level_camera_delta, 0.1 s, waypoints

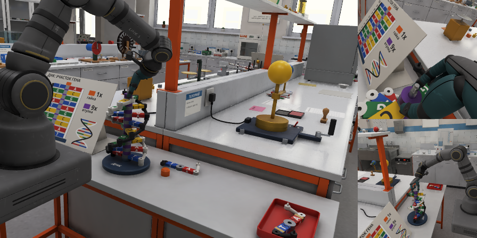R -157 217 1048, -42 90 -7, -17 0 99, 13, tips 13 22 104, 13 57 106, 5 38 53. Base. Camera 487, 2 27 96, 100 -7 0

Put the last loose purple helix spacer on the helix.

R500504500500500500501t500499500i500501500m500500500 B500500500
